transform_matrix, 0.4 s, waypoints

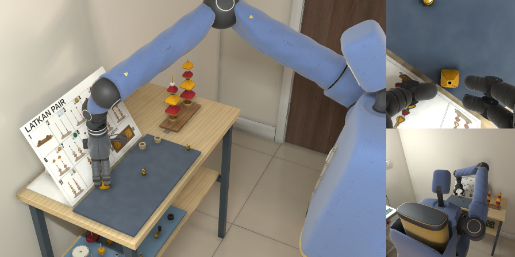R 817 202 818, 0 0 -100, -57 82 0, 35, tips 0 -30 159, 15 28 160, -15 28 160. Base. Camera -3 1176 1945, 36 -71 -60, -89 -46 1
matrix: -0.825 -0.565 -0.001 0.817 -0.565 0.825 0.005 0.202 -0.002 0.004 -1.000 0.818; gripper: 0.035; thumb: 0.000 -0.030 0.159; index: 0.015 0.028 0.160; middle: -0.015 0.028 0.160
base: 0.000 0.000 0.000

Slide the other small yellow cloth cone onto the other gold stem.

matrix: -0.820 -0.572 -0.001 0.817 -0.572 0.820 0.007 0.202 -0.003 0.006 -1.000 0.777; gripper: 0.036; index: 0.015 0.029 0.160; middle: -0.015 0.029 0.160
